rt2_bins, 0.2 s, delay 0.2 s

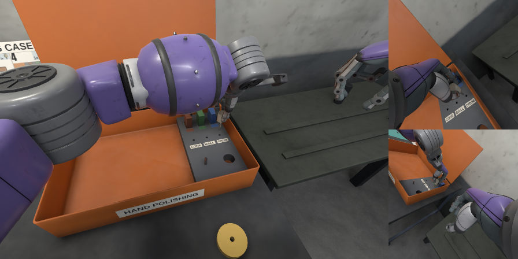R 415 -403 243, 0 0 -100, 88 48 0, 31, tips 15 24 125, 23 70 126, 6 69 125, -10 40 66. L 560 -180 121, 0 1 -100, -100 3 0, 14, tips 15 -31 124, 24 -61 125, 6 -61 125, -10 -43 55. Base. Head -12 44. Camera 180 -17 451, 70 -15 -69, -21 -98 0

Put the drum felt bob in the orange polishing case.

0 128 128 128 128 128 128 173 128 128 128 128 128 128 128 128 128 128 128 128 129 128 120 126 130 128 255 128 128 128 128 128 128 128 128 128 128 128 128 128 128 128 128 128
